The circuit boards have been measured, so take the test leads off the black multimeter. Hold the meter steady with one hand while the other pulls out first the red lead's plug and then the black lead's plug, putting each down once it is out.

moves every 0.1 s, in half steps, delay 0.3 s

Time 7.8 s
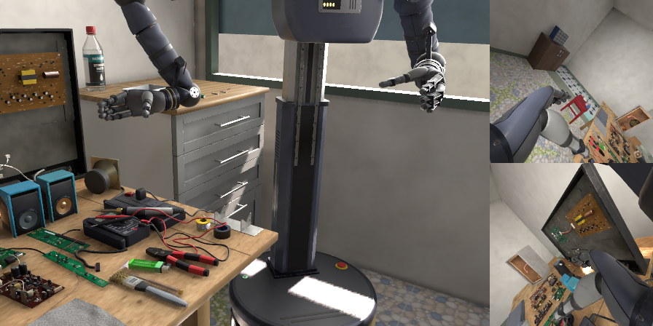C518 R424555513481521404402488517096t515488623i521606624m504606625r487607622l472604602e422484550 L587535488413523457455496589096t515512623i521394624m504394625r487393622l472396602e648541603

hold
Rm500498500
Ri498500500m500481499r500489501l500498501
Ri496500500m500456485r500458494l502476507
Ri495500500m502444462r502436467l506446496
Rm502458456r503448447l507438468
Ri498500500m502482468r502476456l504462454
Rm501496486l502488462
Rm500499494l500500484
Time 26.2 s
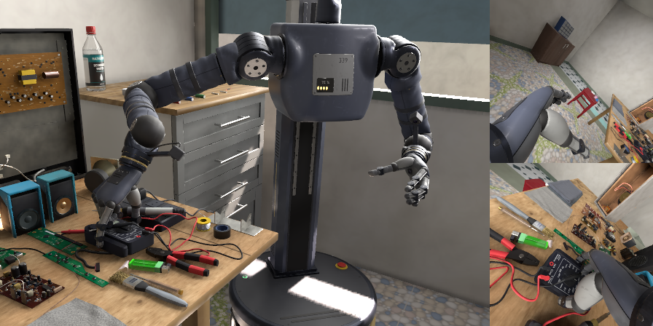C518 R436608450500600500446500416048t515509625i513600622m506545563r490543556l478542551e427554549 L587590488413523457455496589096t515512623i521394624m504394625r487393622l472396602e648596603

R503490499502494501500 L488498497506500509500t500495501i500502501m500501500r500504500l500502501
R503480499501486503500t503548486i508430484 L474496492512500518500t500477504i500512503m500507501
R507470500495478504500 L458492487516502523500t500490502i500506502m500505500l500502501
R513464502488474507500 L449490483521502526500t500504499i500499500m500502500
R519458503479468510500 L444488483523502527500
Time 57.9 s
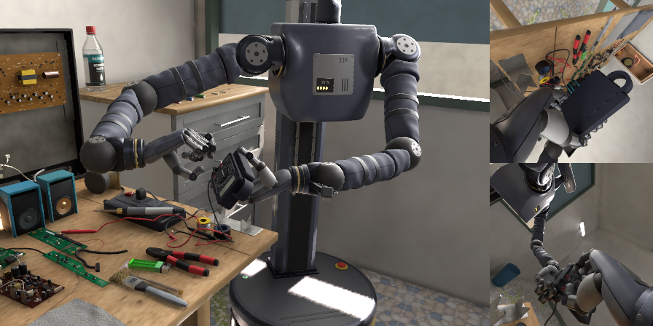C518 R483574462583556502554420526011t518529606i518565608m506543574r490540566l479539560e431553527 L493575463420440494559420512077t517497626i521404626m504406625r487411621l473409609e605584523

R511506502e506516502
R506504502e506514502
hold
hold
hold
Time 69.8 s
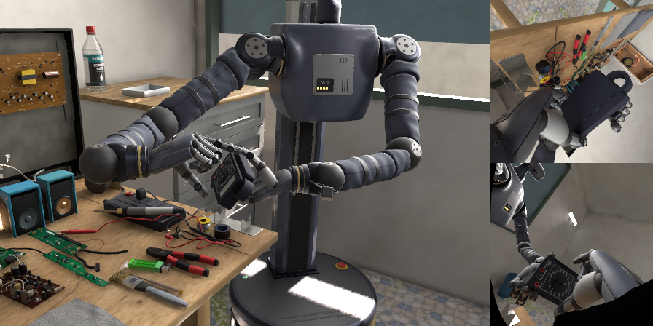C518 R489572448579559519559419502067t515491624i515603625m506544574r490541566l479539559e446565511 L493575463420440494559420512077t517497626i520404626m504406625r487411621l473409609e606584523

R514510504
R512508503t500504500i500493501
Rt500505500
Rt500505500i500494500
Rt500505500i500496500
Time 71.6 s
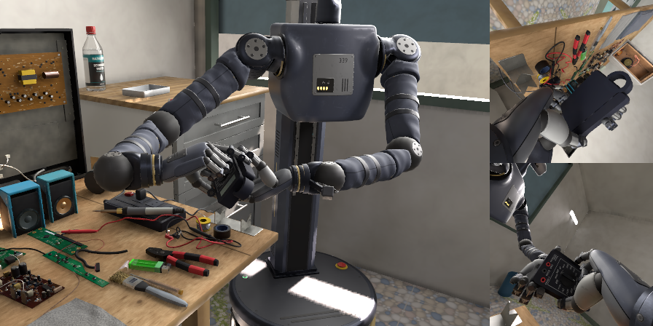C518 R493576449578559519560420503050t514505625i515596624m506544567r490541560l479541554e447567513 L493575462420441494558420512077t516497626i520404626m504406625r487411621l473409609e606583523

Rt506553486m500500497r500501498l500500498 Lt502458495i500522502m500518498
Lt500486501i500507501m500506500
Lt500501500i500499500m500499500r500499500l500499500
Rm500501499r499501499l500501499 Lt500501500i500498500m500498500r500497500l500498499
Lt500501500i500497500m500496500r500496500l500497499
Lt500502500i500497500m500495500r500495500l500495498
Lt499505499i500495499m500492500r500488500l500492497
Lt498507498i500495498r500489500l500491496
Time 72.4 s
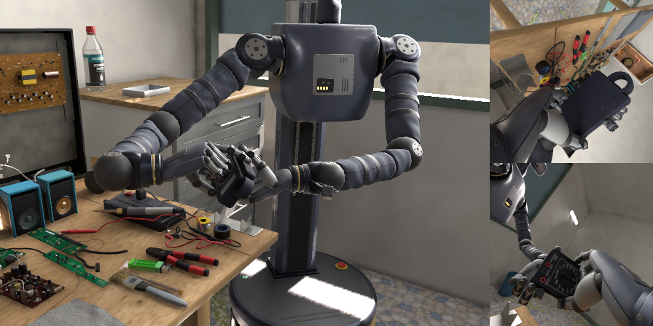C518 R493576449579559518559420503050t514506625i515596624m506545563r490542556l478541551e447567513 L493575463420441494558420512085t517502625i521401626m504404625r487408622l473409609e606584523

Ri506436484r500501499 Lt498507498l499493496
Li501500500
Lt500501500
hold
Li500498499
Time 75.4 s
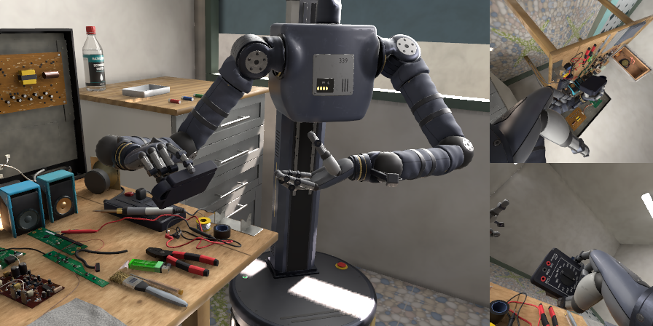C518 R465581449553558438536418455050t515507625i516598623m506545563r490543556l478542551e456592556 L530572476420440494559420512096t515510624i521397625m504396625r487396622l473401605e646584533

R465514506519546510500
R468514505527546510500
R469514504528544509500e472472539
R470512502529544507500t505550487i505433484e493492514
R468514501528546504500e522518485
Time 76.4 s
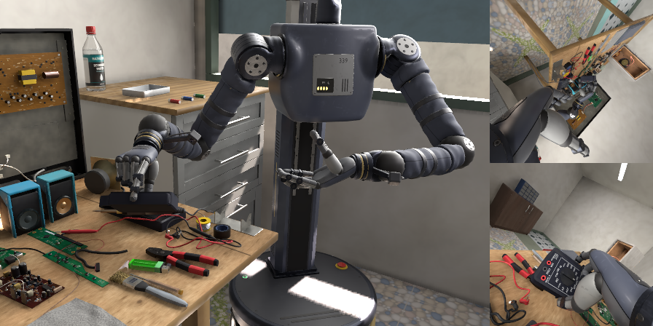C518 R445591451495586449488448415050t516507625i515598623m506545563r490543556l478542551e465596566 L530571476420440494559420512096t515510624i521397625m504396625r487396622l473401605e646584533

R471532500531538489500
R476532501529532488500
R479532498529528485500
R485530497527522484500t504555483i506437486
R491526496527516484500t504555482i507437483
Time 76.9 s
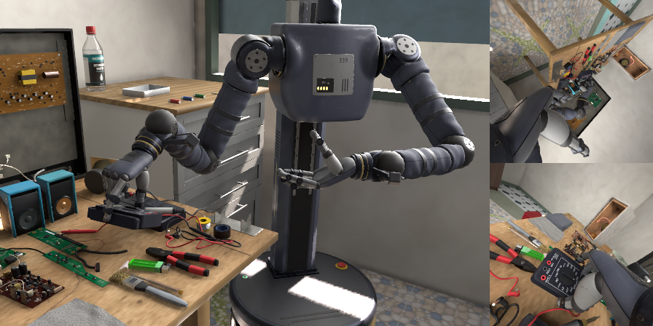C518 R437600452490598481450478416050t516507625i515598623m506545563r490543556l478542551e469599550 L530571476420440494559420512096t515510624i521397625m504396625r487396622l473401605e646584533

R497516498520510487500
R498508499510506492500
R500504500504502498500
Ri509434487
hold
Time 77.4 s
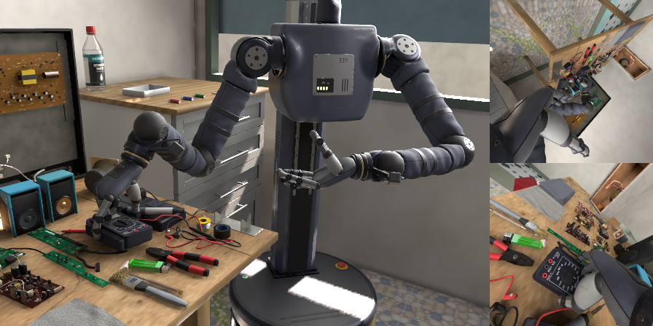C518 R435606452500600499439499421047t516512625i512602620m506545563r490543556l478542551e467597540 L530571476420440494559420512096t515510624i521397625m504396625r487396622l473401605e646584533

hold
hold
hold
hold
R502500501
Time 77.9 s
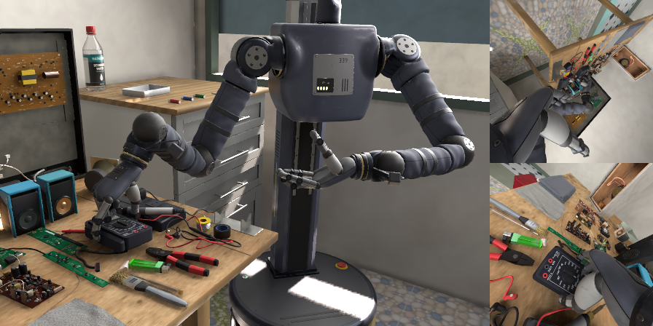C518 R435606452500600499439499421047t515512624i516603620m506545563r490543556l478542551e467597540 L530571476420440494559420512096t515510624i521397625m504396625r487396622l473401605e646584533

R501506503t506549483
R502508504
R502508504
R503508502
R502508501
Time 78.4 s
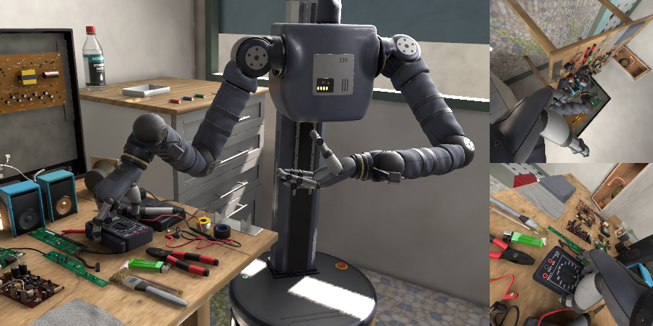C518 R435607453500600499439499421047t516512624i516603620m506545563r490543556l478542551e468597540 L530571476420440494559420512096t515510624i521397625m504396625r487396622l473401605e646584533

R502510501
R500512500t507549483
R500514500
R500500500
hold
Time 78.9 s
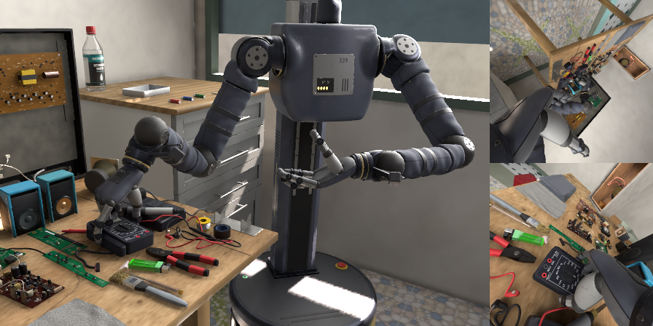C518 R436608453499600499439498421047t516513624i515603620m506545563r490543556l478542551e468598541 L530571477420440494559420512096t515510624i521397625m504396625r487396622l473401605e646584533

R499500497500500500500
R500500500
hold
hold
R500502500t503534492i502453498
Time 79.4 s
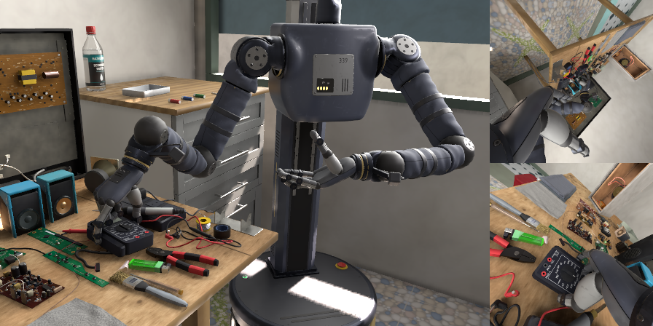C518 R435608453499600499439499421047t519513625i515603620m506545563r490543556l478542551e468598541 L530571476420440494559420512096t515510624i521397625m504396625r487396622l473401605e646584533

R499502497t501508499i500489502
R498502496t500499500i501502501
R498500496t499500500i502505501
R497492498t499499501i501505501
R498480499t500496501i501504501m500500501r500499501l500500501
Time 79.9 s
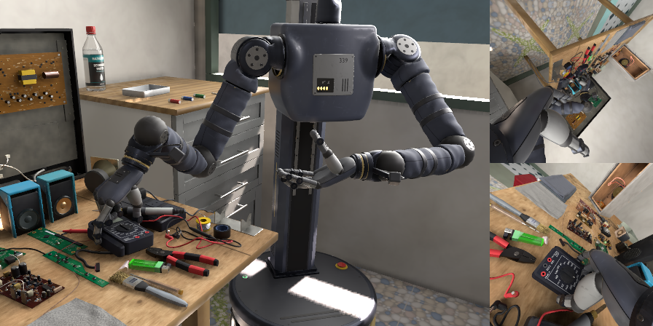C518 R435608452499600499439499421051t519509624i515604620m506545563r490543556l478542551e468598541 L530571476420440494559420512096t515510624i521397625m504396625r487396622l473401605e646584533

R502468501496500502500t498482499i500505500m500499505r500498504l500500503
R502456504492500504500t498480497i500501501m500500506l500499503
R504440508491500506500t497486498i499497502m500500506r500499507l501498505
R510424514491500506500i500495502m500500506r500499505l500499503
R518412524491500506500i500496502m500499505r500500504
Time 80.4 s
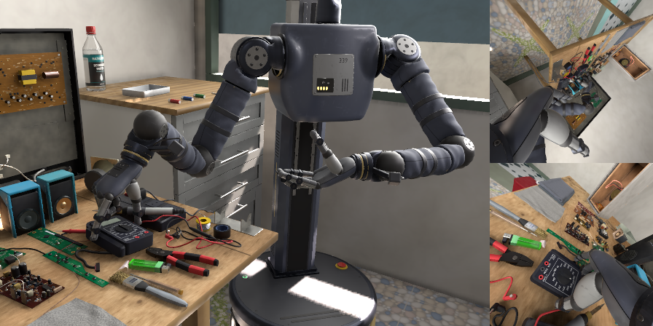C518 R435602452498600496439496421068t517495624i516611621m506544567r490541559l478541553e467597540 L530571476420440494559420512096t515510624i521397625m504396625r487396622l473401605e646584533

R526408536493500507500i500497501r500500502l500500502
R534410546493500507500m500500502r500500502
R538420551491500506500m500500501
R532444543491500506500l501500501
R522468529493500507500r500500501
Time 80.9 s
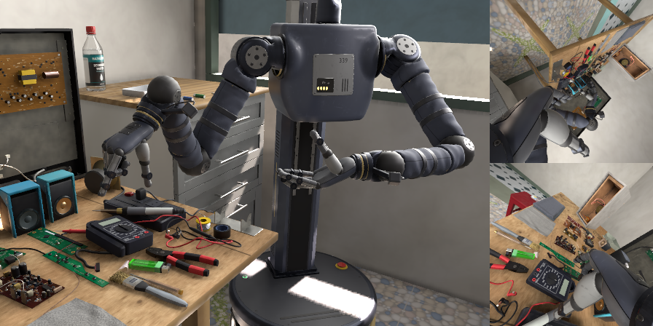C518 R442577461490599487440484422070t515489623i515605624m506544574r490540565l478540558e464595537 L530571476420440494559420512096t515510624i521397625m504396625r487396622l473401605e646584533

R510488514
Rl500499501
hold
R500500500
hold
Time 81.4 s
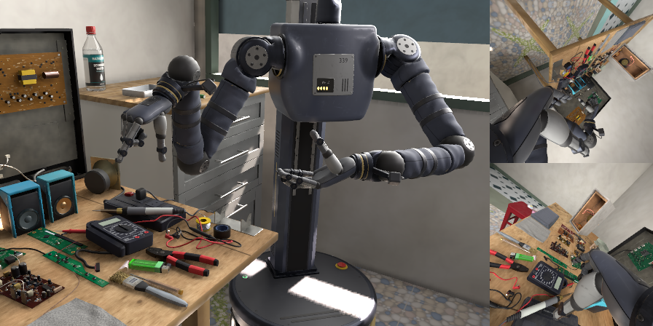C518 R445571466486598483441478423070t515489623i515605624m506544574r490540566l479540559e464595538 L530571476420440494559420512096t515510624i521397625m504396625r487396622l473401605e646584533

R502500501498500499500
hold
R500500500
hold
hold
hold
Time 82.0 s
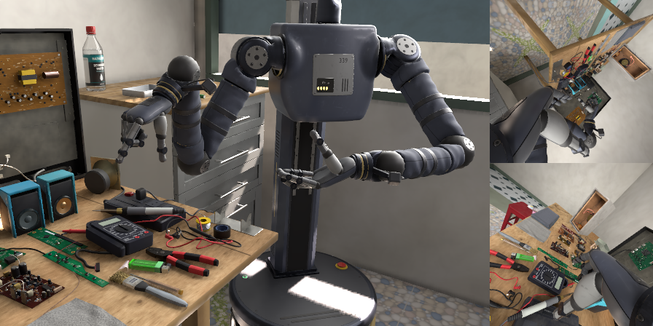C518 R446571466487598482441478423070t515489623i515605624m506544574r490540566l478539559e464595538 L530571476420440494559420512096t515510624i521397625m504396625r487396622l473401605e646584533

hold
hold
hold
hold
hold
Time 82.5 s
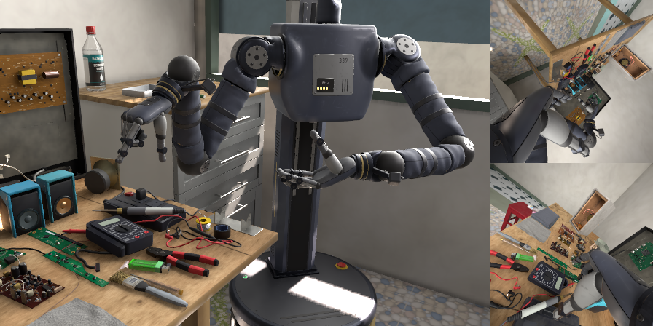C518 R445571466487598482441478423070t515489623i515605624m506544574r490540566l478539559e464595538 L530571476420440494559420512096t515510624i521397625m504396625r487396622l473401605e646584533

hold
hold
hold
hold
hold
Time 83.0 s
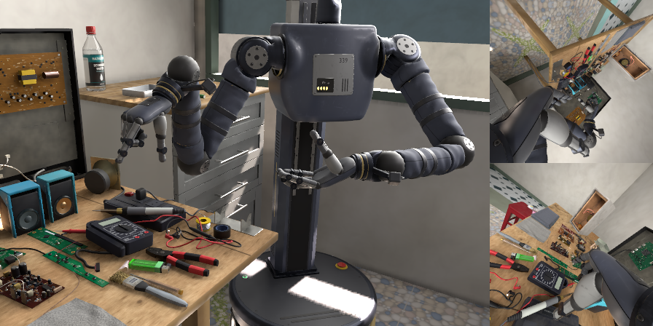C518 R445571466487598482441478423070t515489623i515605624m506544574r490540566l478539559e464595538 L530571476420440494559420512096t515510624i521397625m504396625r487396622l473401605e646584533

done
